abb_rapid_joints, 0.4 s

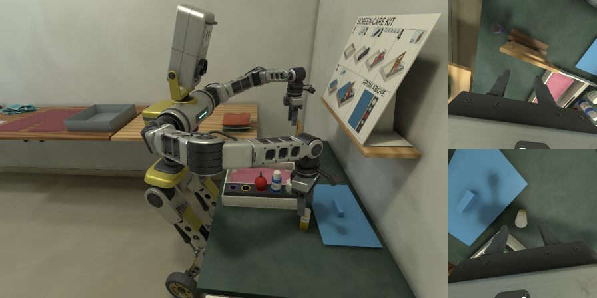R joints 105 35 -110 82 -81 78 -117, 535 -201 102, 9 -3 -100, -32 -95 0, 60. L joints 106 52 -91 98 -79 101 -112, 447 251 198, 0 0 -100, 35 -94 0, 51. Torso joints 344. Base. Camera 499 -783 619, -32 81 -49, 94 33 -6
T_ROB_R: MoveAbsJ [104.6,35.0,-110.5,81.9,-81.0,77.7,-117.0], vmax, fine, tool0;
T_ROB_R: g_MoveTo 59.8;
T_ROB_L: MoveAbsJ [105.7,52.0,-90.5,98.2,-78.5,100.6,-112.3], vmax, fine, tool0;
T_ROB_L: g_MoveTo 50.6;
Set_torso [343.8];
Set_base [0.0,0.0,0.0];

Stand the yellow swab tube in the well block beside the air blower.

T_ROB_R: MoveAbsJ [102.9,34.5,-110.7,80.9,-81.6,76.4,-117.5], vmax, fine, tool0;
T_ROB_R: g_MoveTo 49.8;
